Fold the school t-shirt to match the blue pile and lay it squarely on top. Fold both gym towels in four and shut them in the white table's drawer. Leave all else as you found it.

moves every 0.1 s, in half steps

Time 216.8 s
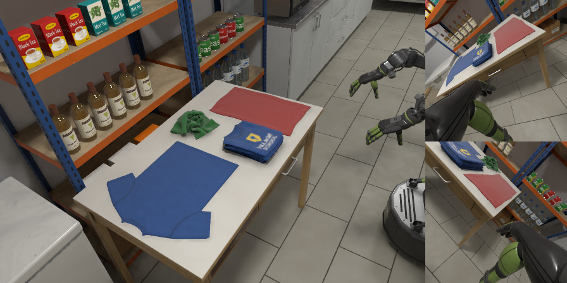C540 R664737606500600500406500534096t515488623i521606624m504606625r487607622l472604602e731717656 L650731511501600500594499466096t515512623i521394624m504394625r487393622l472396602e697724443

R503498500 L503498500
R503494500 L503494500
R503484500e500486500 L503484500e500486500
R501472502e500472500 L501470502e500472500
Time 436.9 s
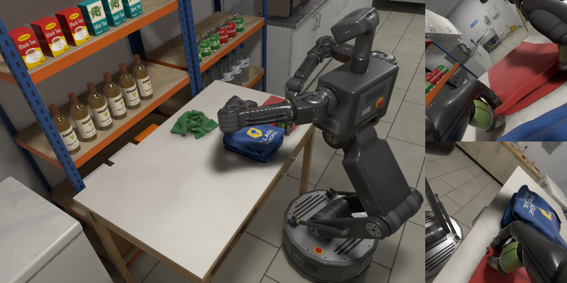C540 R565755571507599511444513418017t514527625i522557626m504562625r487553622l472553609e620685643 L525756600512598518445522419016t515474625i522443626m504443625r487447622l472449610e495685506

R506506505t504530490i498485494m500493498 Lm500505500r500505500
Rt506538484i498480491m500491496 Lm500506499r500505500
Rt506534485i499479491r500499500 Lm500506499r500503500
Rm501493497r500498500l500499500 Lm500506499
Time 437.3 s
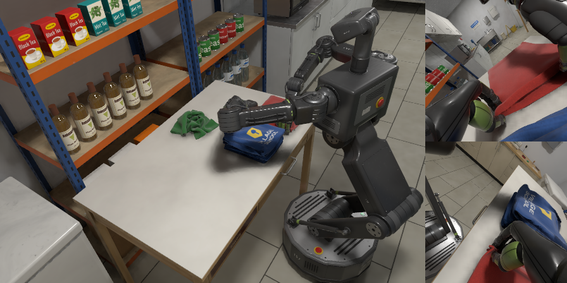C540 R565756571507599511444513418002t510539622i517555625m504558624r487554622l472555609e620685643 L525756601512598518445522420014t516474625i522443626m504447626r487453622l472452609e495685506

Rt509527487r500497500 Lt501481496i499509497m500504498l501499500
Ri503480492m501493498l500498500 Lt502469490i498516494m500507496
Rt509528487m500492497 Lt504459483i498521491m501510494
Ri502479491r501497499 Lm501511494
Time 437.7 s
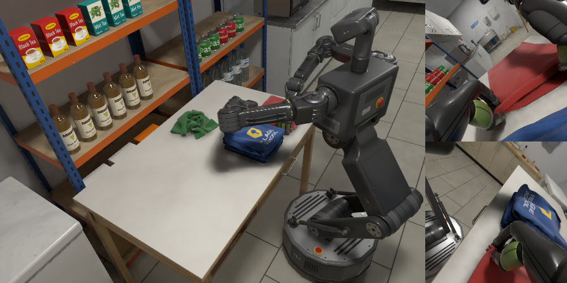C540 R565756572507599511444513419002t511539622i522554625m505557624r487554622l472553609e620685643 L525756601512597519445522420006t517468625i520448625m504448625r487453622l473451609e495685506

Rt508529486i497480491m500491497r501496499l500498500 Lt503463483i499518492m501511495
L502502499i499519492m501512495
Ri498480491r500496499 Lt503463482
Rt509530486i498480491r500496499 Li498520491m501513494
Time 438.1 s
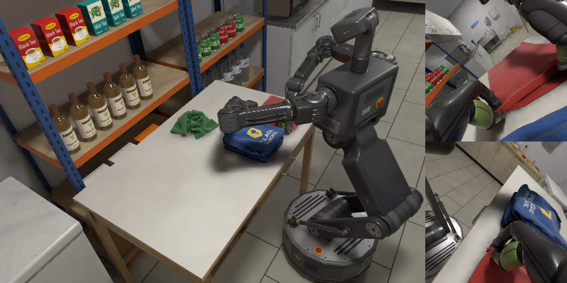C540 R565756571507599511444513419001t510539622i521553625m504557625r487553623l472552610e620685643 L525756601512597519445522420004t517467625i521449625m506448626r487453622l473451609e495685506

Rm500491496l500499500 Lt502462482
Ri498479491r501496499
Rt509531485m501490496r501496499l500499500
Rm501490496l500499500
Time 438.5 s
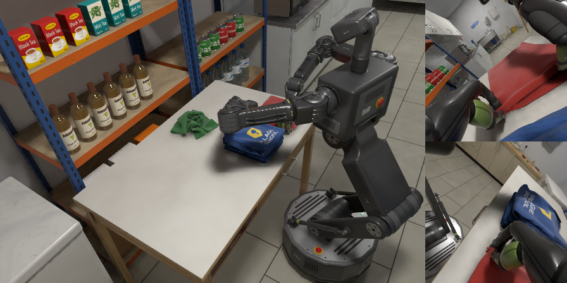C540 R565755571507599511444513418001t510538623i521552626m504557625r487552623l472551610e620685643 L525756601512597519445522420004t517468625i521449625m509448626r487453622l473451609e495685506

Rt509532485r501496499
R507502502500500500500i497479490r500496498l500499500 L503500500
R508496504m500490495 L504494502497500502500
R509488506498500501500t509533484r501496498 L505486504495500504500
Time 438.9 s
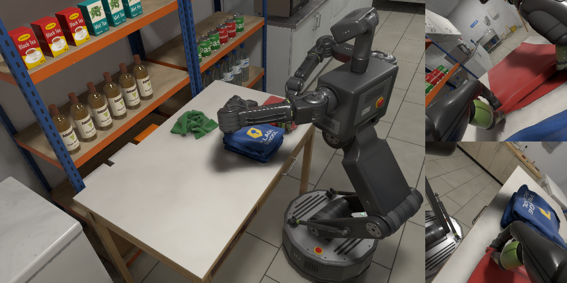C540 R565755572507599511444513418001t510538623i522552626m504556625r486550622l472550610e621685644 L525755601512598517445521419004t517467625i521449625m509448626r487453622l473451609e495685506

R509480506497500502500m501489495 L505476506495500504500
R509472506495500504500r501497499 L506470508495500504500
R509470506494498502500 L507468510494500505500
R509470506494498502500 L507468510494500505500e500468520
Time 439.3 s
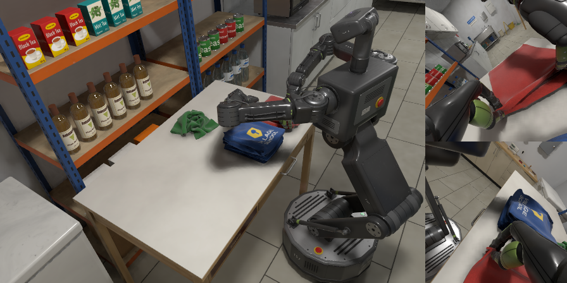C540 R566749573505600508444509418000t511539623i522552626m505556626r487549622l472549610e624684646 L526750602509599513444516419003t517467625i521449625m509448626r487453622l473451609e495680508

R509472506495500504500i496478490 L506468508494500505500e500470517
R506474505 L506472508494500505500
R508480504496500501500 L506478505495500504500
R507486502t509534483m500488494 L502482503
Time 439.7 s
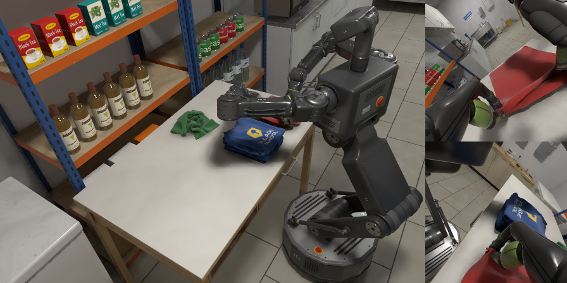C540 R567745575503600505444506417000t511539623i522551626m505556626r487549622l472549610e628682648 L527745603507599509444511418003t517467625i521449625m509449626r487453622l473451609e495675511

hold
Ri496478489 L501494502
hold
hold
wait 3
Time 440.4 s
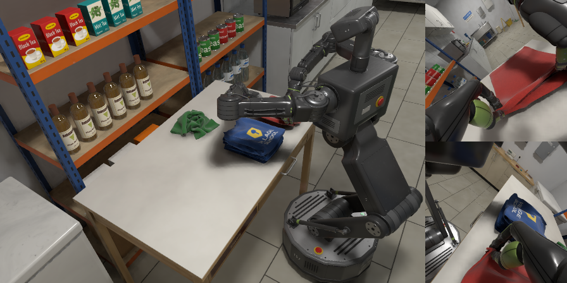C540 R567744575503600504444506417000t511539623i522551626m505556626r487549622l472549610e628682648 L527745604507599509444511418003t517467625i521449625m509449626r487453622l473451609e495675511

hold
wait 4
R505492504498500501500 L505488506497498502500
R510484510495500504500 L508480511494498505500
R515478516492502506500 L513476518493500508500
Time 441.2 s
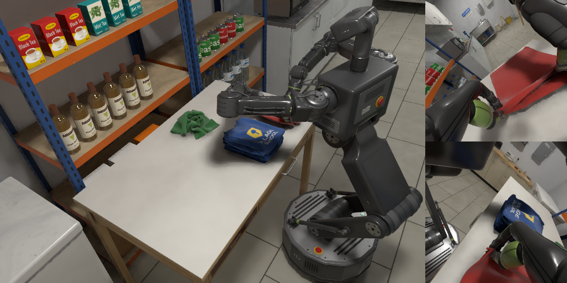C540 R568742576502600502444503417000t511539623i522551626m505556626r487549622l472549610e631681649 L528743605505600506444507417003t517467625i521449625m509449626r487453622l473451609e496673513

R517476520490502507500 L517474520492500509500
R518474524490500507500 L520472523489500508500
R522474526490500507500 L522472526487500510500e514460555
R523476530489500508500m500488494 L524474532486500511500e517456560
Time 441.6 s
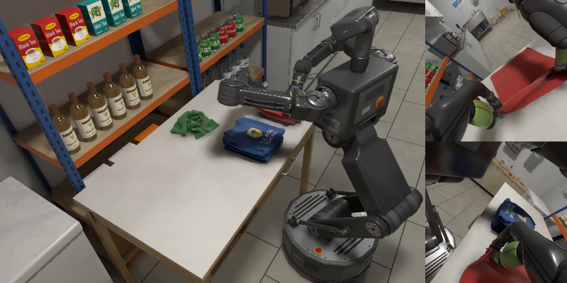C540 R572737581496600495443494418000t511539623i522552626m505556626r487549622l472549610e641683653 L532738610498600497444497417002t517466625i521449626m509449626r487453622l473451609e497666522

R526478535486500508500 L526476535484500512500i498520490e522458566
R530478540484500509500 L530478540484500512500e528462574
R534482542483500510500 L531482542482500513500
R535486544484500512500 L534484545482500513500t502463482m496512494
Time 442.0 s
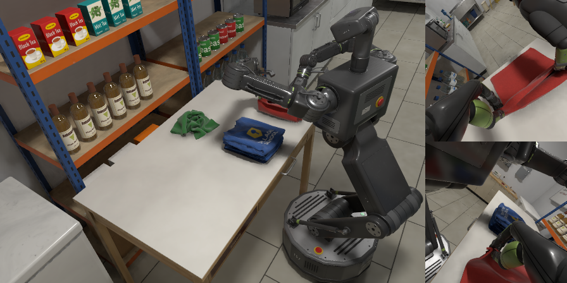C540 R578733590488598483445480419000t510539623i522552626m504556626r487549622l472549610e657688656 L537734618489598484445481419002t518466625i522449626m508449626r487453622l473451609e503657538

R535490546484500512500 L535488546482500513500i497520491
R536496548483500510500e580530493 L535496546481500512500
R536504548483500510500e576532488 L535504546481500512500t502462482i497522490m503510495
R535512546483500510500e568534484 L532510546482500513500m503510495
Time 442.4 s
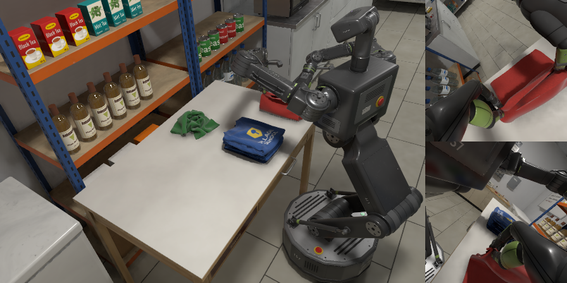C540 R585733600479594471447465423000t510540623i522552626m504557626r487549622l472549610e675695654 L544734628480594471447465423000t517465625i521449626m502453625r487453622l473451609e513655555

R534518545483500510500e561534481 L532516543484500512500
R531520542486500511500e551528481 L528518541486500511500t503462481i498523489
R529522538487500510500t509533484 L526522538486500511500e547538562
R525524534488500507500 L524522532487500510500
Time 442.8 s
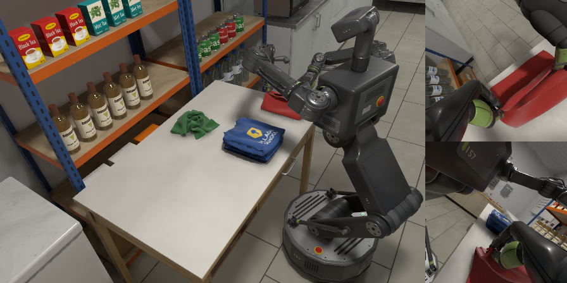C540 R591737609472588461450452428000t510540623i522552626m504557626r487549622l472549610e687701650 L550738637473588460451452428000t517465625i521449626m503453625r487453622l473451609e525659570

R522526529491500504500 L520526527490500507500
R518528524494498505500 L518526524494502505500
R517530522494500505500 L516528521495502506500
R516530518492500503500 L513526518495500506500
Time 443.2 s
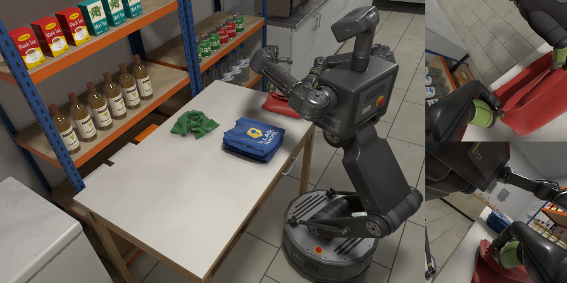C540 R595744615469584456452446431000t510541623i522552626m504557626r487549622l472549610e691705648 L554744642469584455453445431000t517465625i521449626m503454625r487453622l473451609e533666579

R514526515494500502500 L510526517495500504500e528542524
R510522510495500504500 L507522512495500504500e520544517
R508518507497500502500 L505518506e516532515
R504510502 L502508503e510520510
